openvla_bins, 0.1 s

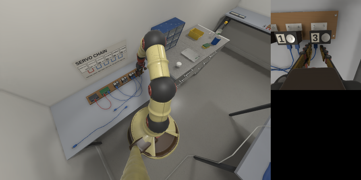R 54 -194 1080, 0 47 88, 79 -54 29, 32. Base. Camera 1728, 0 -47 -88

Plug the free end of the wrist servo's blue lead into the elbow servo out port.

130 128 122 128 128 128 62 128 128 128
